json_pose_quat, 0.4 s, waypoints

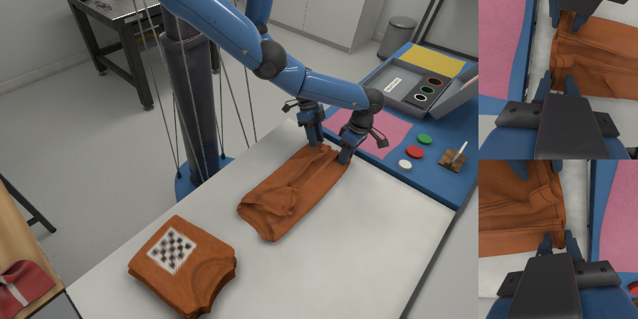R 518 131 15, 0 -11 -99, 0 99 -11, 29. L 404 129 20, 50 -9 -86, 0 -99 10, 29. Base. Camera 720 -577 738, -47 47 -75, 71 70 0
{"right": {"position": [0.518, 0.131, 0.015], "rotation": [0.000, -0.001, 0.999, -0.053], "gripper": 0.029}, "left": {"position": [0.404, 0.129, 0.020], "rotation": [0.050, 0.965, 0.014, 0.258], "gripper": 0.029}, "base": [0.000, 0.000, 0.000]}

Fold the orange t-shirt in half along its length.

{"right": {"position": [0.518, 0.131, 0.014], "gripper": 0.023}, "left": {"rotation": [0.050, 0.965, 0.014, 0.257], "gripper": 0.023}}
